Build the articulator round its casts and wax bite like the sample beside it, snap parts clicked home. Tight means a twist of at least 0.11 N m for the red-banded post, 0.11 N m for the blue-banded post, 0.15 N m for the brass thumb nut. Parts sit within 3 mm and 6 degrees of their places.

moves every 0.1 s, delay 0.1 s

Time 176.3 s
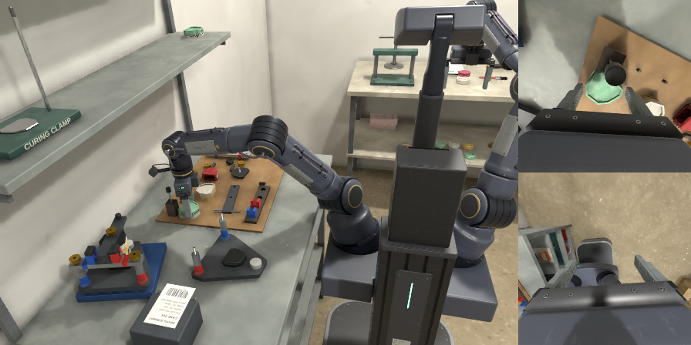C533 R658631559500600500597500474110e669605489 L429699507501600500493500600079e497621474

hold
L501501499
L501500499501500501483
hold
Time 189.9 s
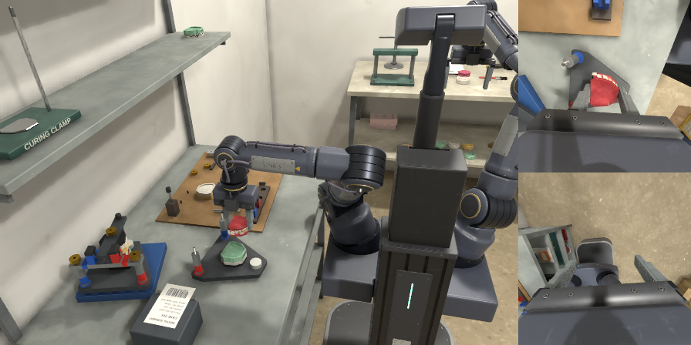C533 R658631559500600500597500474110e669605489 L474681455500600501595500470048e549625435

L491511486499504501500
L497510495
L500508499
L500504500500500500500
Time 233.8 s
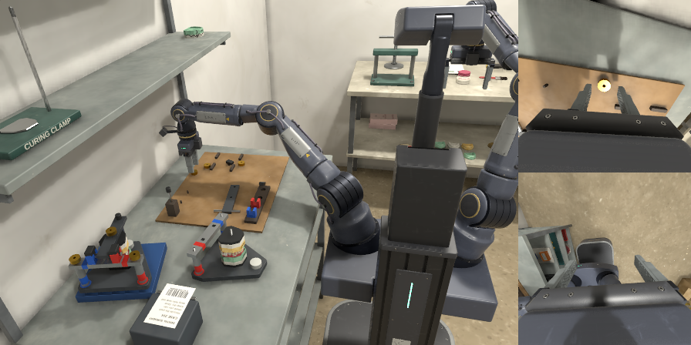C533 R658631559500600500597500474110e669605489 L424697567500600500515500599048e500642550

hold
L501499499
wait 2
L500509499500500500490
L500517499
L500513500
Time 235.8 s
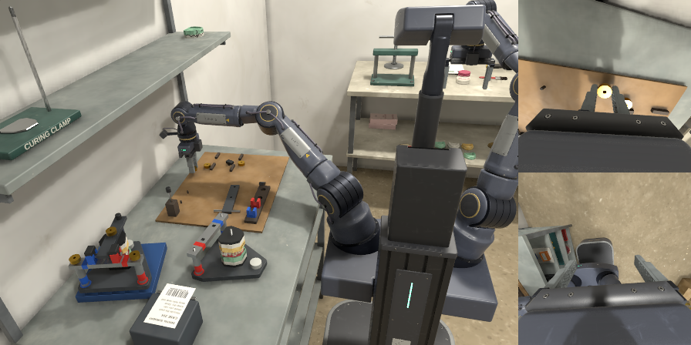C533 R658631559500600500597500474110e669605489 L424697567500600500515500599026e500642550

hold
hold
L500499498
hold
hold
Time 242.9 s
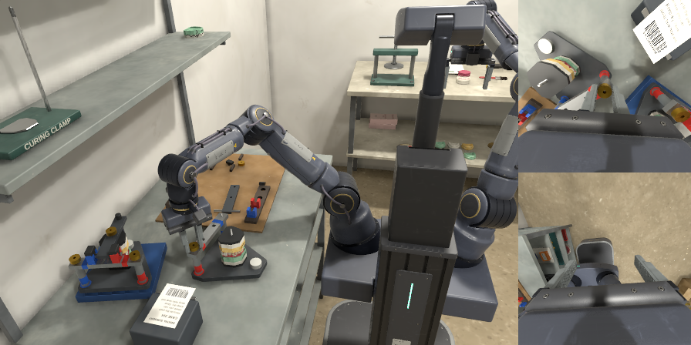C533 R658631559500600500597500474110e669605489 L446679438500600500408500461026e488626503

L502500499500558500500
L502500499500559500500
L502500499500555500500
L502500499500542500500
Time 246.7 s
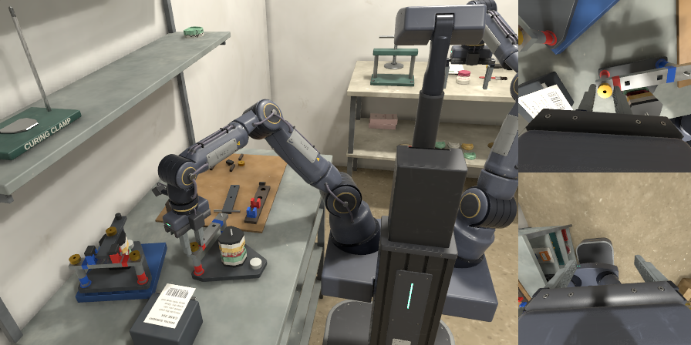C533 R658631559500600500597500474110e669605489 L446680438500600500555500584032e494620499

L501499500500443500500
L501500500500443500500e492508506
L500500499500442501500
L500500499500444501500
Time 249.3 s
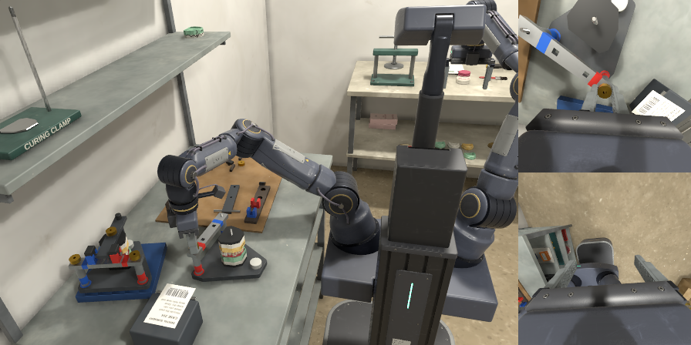C533 R658631559500600500597500474110e669605489 L446680438500600500520500402024e480637506

hold
L501499499500504500493
L501499499500524500504
L501499499500546500500
L501499499500557501500e508488499
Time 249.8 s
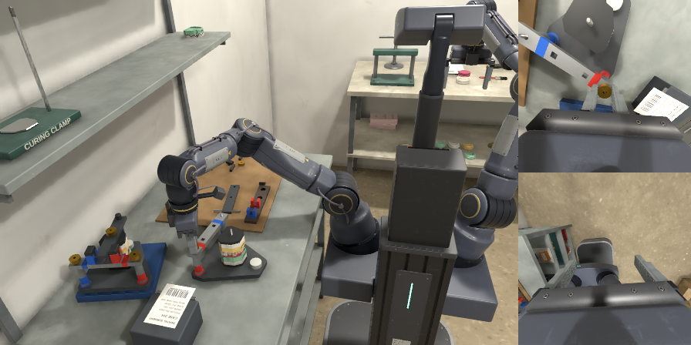C533 R658631559500600500597500474110e669605489 L446680438500600500506500400024e480636506

L501499499500559501500
L501499499500558500500
L501499499500559500500
L501499499500560500500e508491497
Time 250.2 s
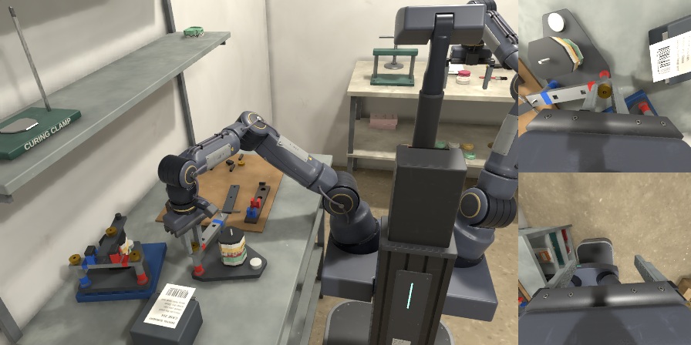C533 R658631559500600500597500474110e669605489 L446680438500600500428500430024e484630505

L501499499500556500500
L501499499500542500500
L501499499500528500500
L501499499500521500500
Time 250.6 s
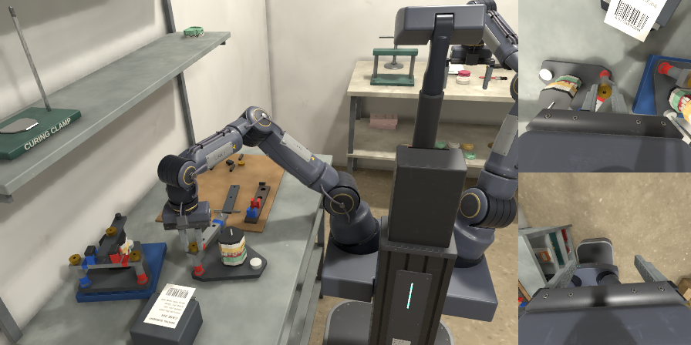C533 R658631559500600500597500474110e669605489 L446680438500600500400500501024e487627503

L501499499500520500500
L501499499500519500500
L501499499500522500500
L501499499500535500500
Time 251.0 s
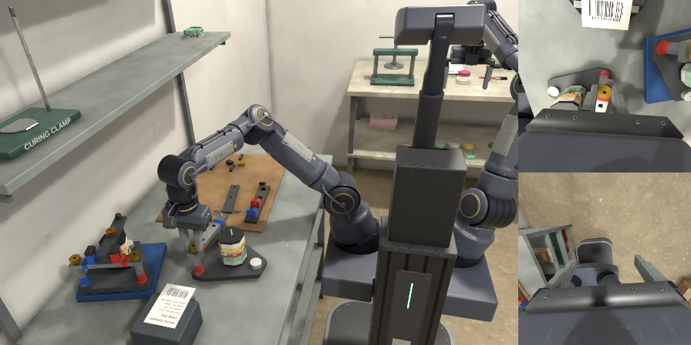C533 R658631559500600500597500474110e669605489 L446680438500600500405500531024e489625503

L501499499500550500500
L501499499500557500500e507494497
L501499499500555500500
L501499499500542500500
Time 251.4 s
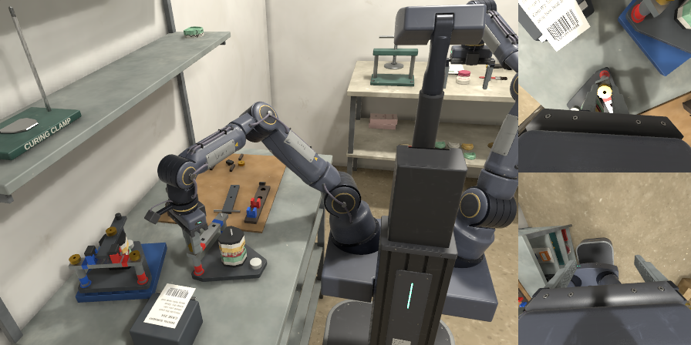C533 R658631559500600500597500474110e669605489 L446680438500600500445500584024e491622501

L501499499500528500500
L501499499500521500500
L501499499500519500500
L502499499500519500500
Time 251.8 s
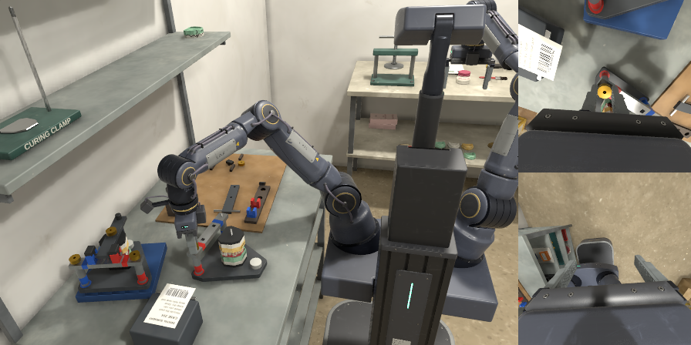C533 R658631559500600500597500474110e669605489 L446680438500600500492500600024e493621500

L502499499500522500500
L501499499500535500500
L501499499500549500500
L501499499500557500500
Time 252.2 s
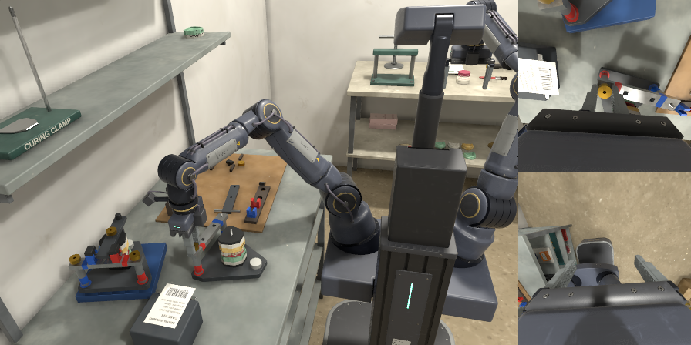C533 R658631559500600500597500474110e669605489 L446680438500600500530500595024e494620499

L501499499500559500500
L501499499500558500500
L501499499500555501500
L501499499500542500500
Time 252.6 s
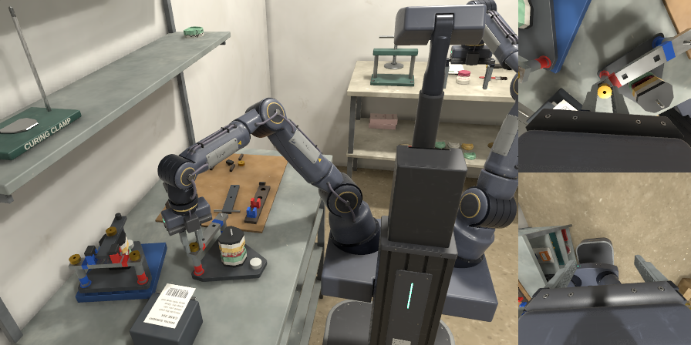C533 R658631559500600500597500474110e669605489 L446680438500600500592500540024e497618497

L501499499500528500500
L501499499500522500500
L501499499500520500500
L501499499500519500500
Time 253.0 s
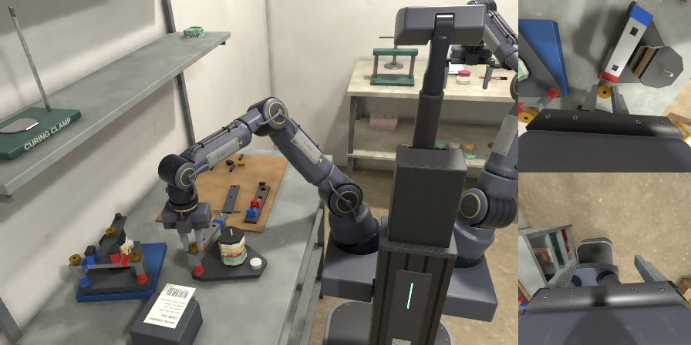C533 R658631559500600500597500474110e669605489 L446680438500600500600500491024e498617496

L501499499500518500500
L501499499500511500500
hold
hold
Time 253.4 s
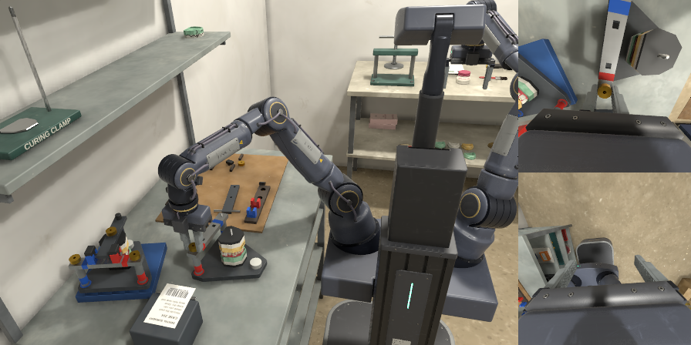C533 R658631559500600500597500474110e669605489 L446680438500600500594500467024e498616495

L501499499500500500510
L501499499500500500508
hold
hold
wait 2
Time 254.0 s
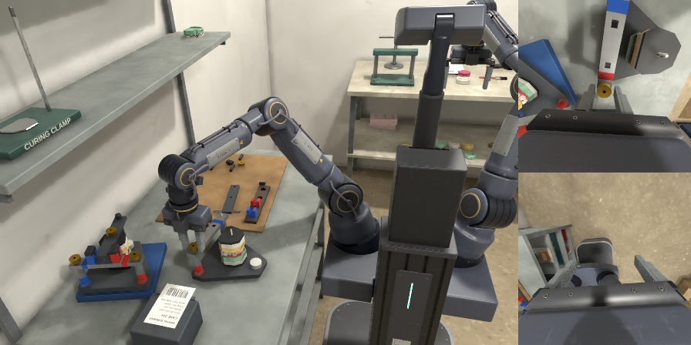C533 R658631559500600500597500474110e669605489 L446680438500600500594500467032e498616495

L501500500500496500500
L501500500500477500500
L500499500500456500500
L500499500500445500500
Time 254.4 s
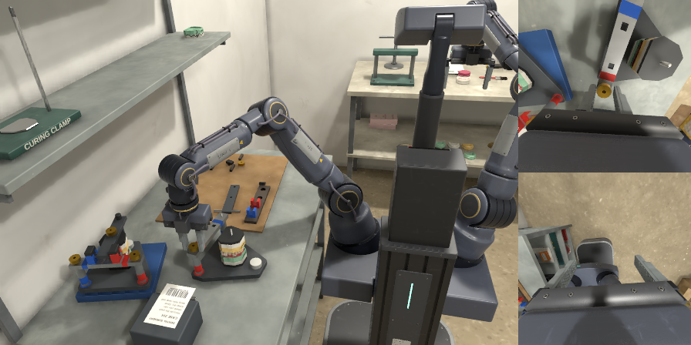C533 R658631559500600500597500474110e669605489 L446680438500600500599500490032e498616496

L501500500500444500500e494505507
L501500499500444500500
L500500500500444500500
L501499500500444500500
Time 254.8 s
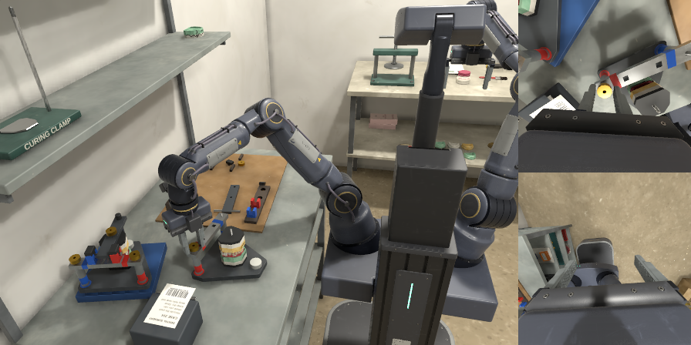C533 R658631559500600500597500474110e669605489 L446680438500600500573500568032e496618498

L501499499500444500500
L501499499500443500500
L501500499500443500500
L501500500500443500500
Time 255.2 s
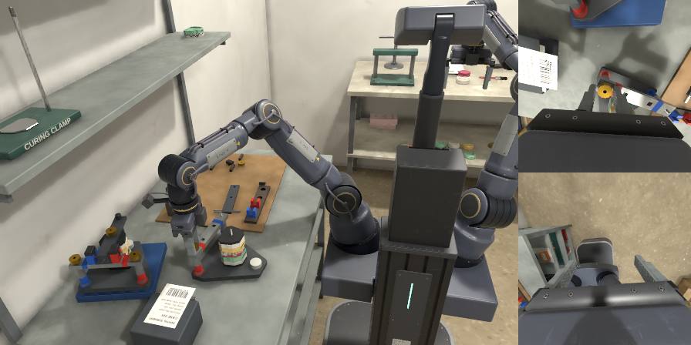C533 R658631559500600500597500474110e669605489 L446680438500600500499500600032e494620500

L501499500501443501500
L501499500500443501500e492508506
L501499499500444500500
L500500500500443500500
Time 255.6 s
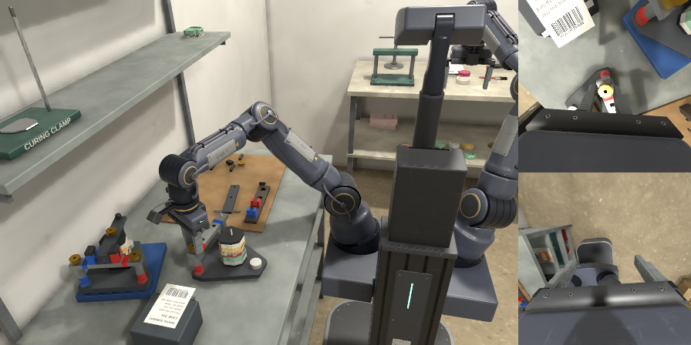C533 R658631559500600500597500474110e669605489 L446680438500600500424500565032e491623502

L500500499501443500500
L501499499501444500500
L501499499500444500500
L500500500500444500500e491511506
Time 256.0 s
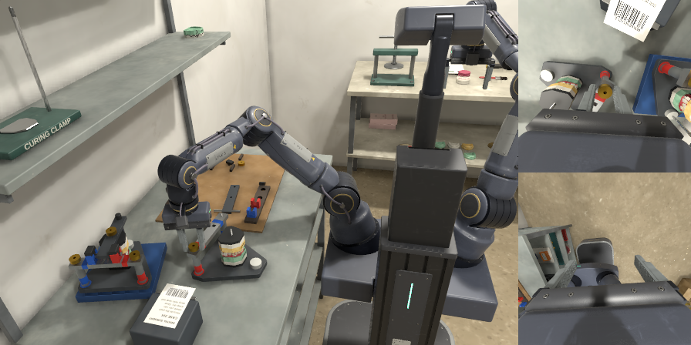C533 R658631559500600500597500474110e669605489 L446680438500600500401500487032e488627503

L501500500500443500500
L501500500500444500500
L501499499500442500500e492512504
L501499499500444500500
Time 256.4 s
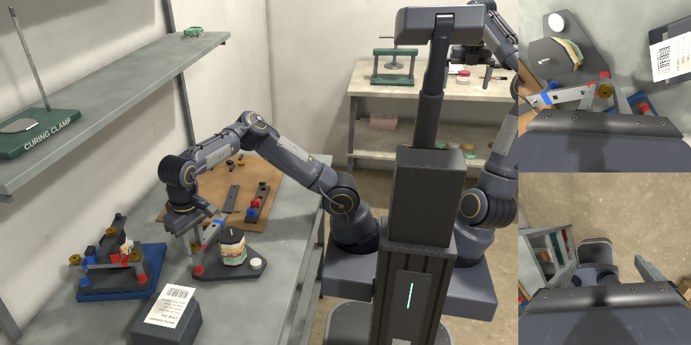C533 R658631559500600500597500474110e669605489 L446680438500600500445500416032e484631505

L500500500500445501500e491513503
L501500500500443501500
L501499499500448500500
L501499499500468500500
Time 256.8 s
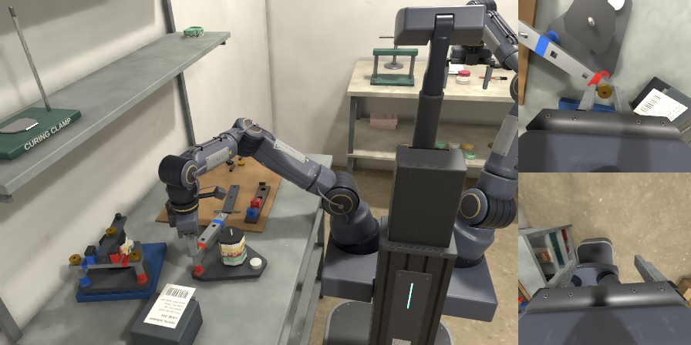C533 R658631559500600500597500474110e669605489 L446680438500600500525500403032e480636507

L501499499500487500500
hold
hold
L501500499500501500486
hold
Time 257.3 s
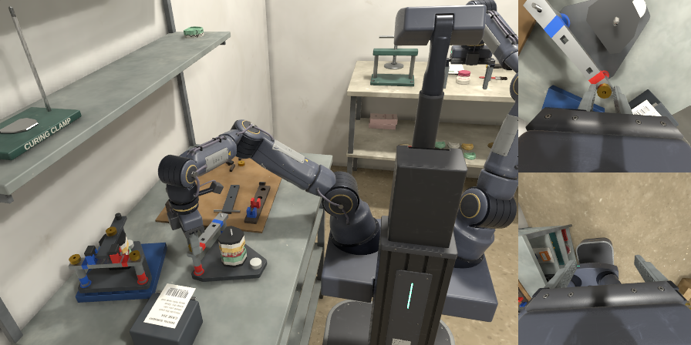C533 R658631559500600500597500474110e669605489 L446680438500600500544500410032e479638506

hold
L501499499
L501499499500504500500
L501499499500524500493e501497499
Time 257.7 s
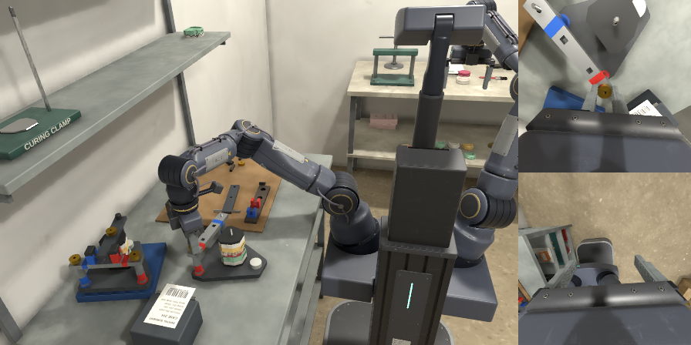C533 R658631559500600500597500474110e669605489 L446680438500600500543500410024e479638506

L501499499500545500504
L501499499500555500500
L501499499500557500500e508489497
L501499499500558500500
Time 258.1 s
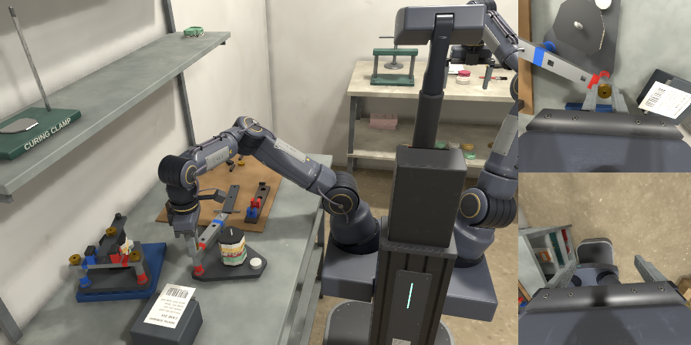C533 R658631559500600500597500474110e669605489 L446680438500600500489500401024e481634506

L501499499500558500500
L501499499500557500500
L501499499500556500500e507491497
L501499499500557500500
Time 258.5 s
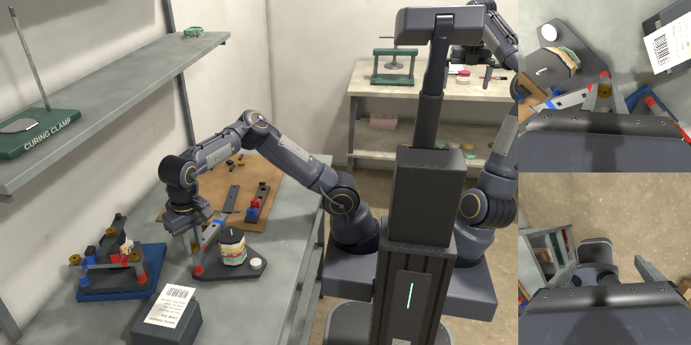C533 R658631559500600500597500474110e669605489 L446680438500600500418500443024e485629505

L501499500500558500500
L501499500500557500500
L501499499500558500500
L501499499500558500500e506493496
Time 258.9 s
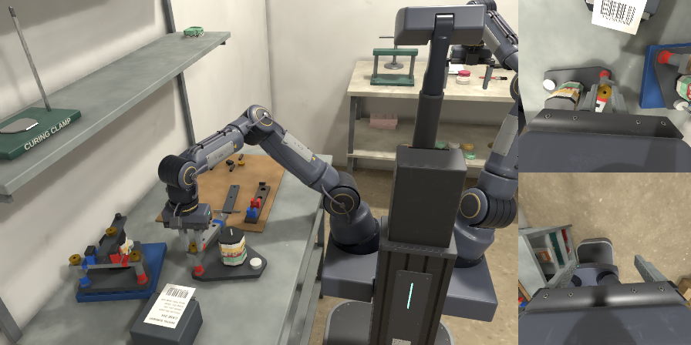C533 R658631559500600500597500474110e669605489 L446680438500600500403500524024e489625503

L501499499500558500500
L502499499500558500500
L502499499500557500500
L502499499500558500500
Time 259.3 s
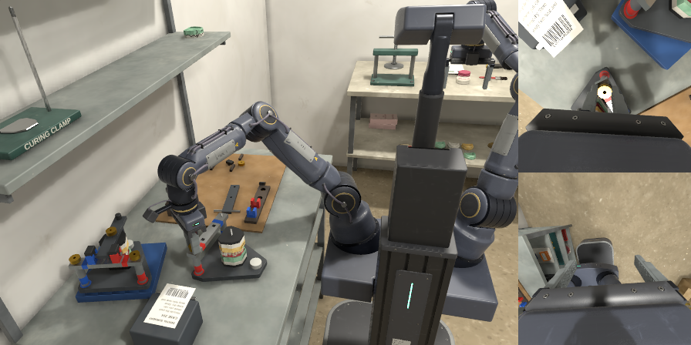C533 R658631559500600500597500474110e669605489 L446680438500600500455500589024e492622501

L502499499500558500500
L502499499500556500500
L502499499500556500500
L502499499500558500500
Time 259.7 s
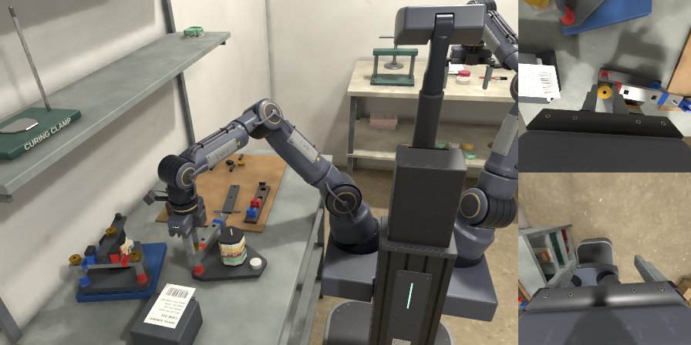C533 R658631559500600500597500474110e669605489 L446680438500600500537500593024e495619499

L501499499500557500500
L501499499500557500500
L501499499500557501500
L501499499500558501500
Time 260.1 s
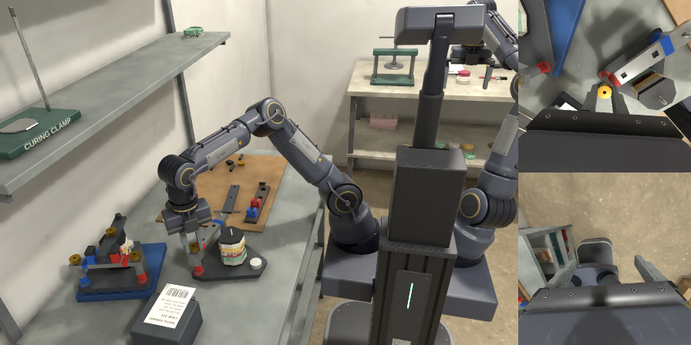C533 R658631559500600500597500474110e669605489 L446680438500600500595500533024e497617497

L501499499500553500500
L501499499500533500500
L501499499500513500500
hold
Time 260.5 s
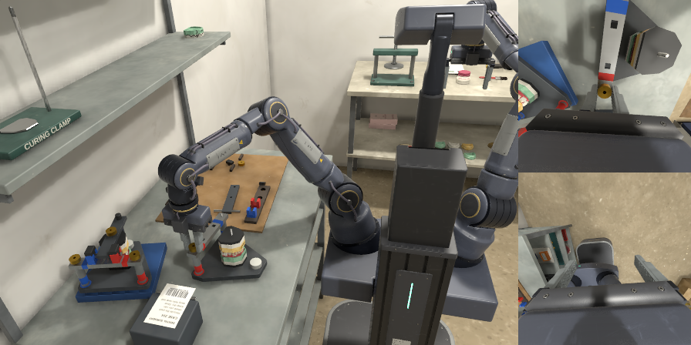C533 R658631559500600500597500474110e669605489 L446680438500600500593500463024e498616495

hold
L501499499500500500510
L501499499500500500508
hold
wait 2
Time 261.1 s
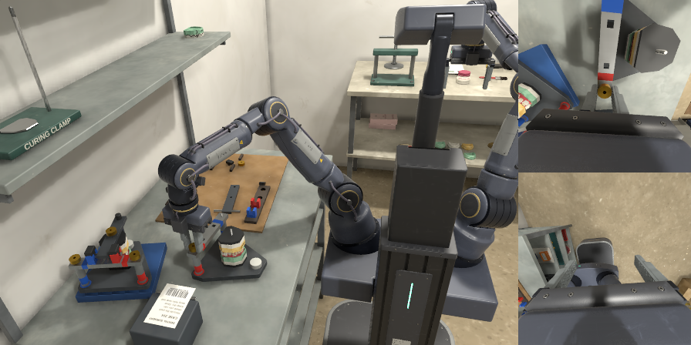C533 R658631559500600500597500474110e669605489 L446680438500600500592500461024e498616495

hold
L501500500500496500500
L501500500500476500500
L501499500500455501500e495504505
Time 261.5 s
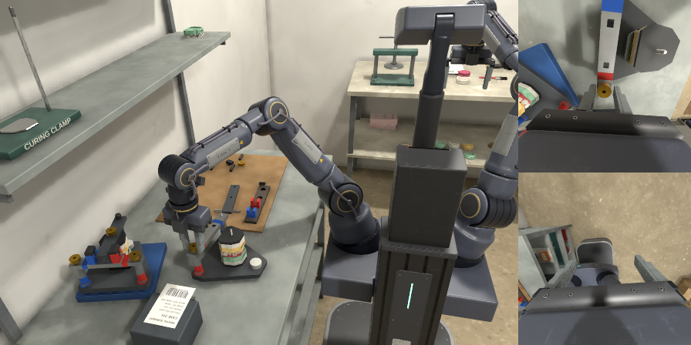C533 R658631559500600500597500474110e669605489 L446680438500600500593500463032e498616495

L500499500500445500500
L500499500500443500500
L500500499500442500500
L501500499500443500500
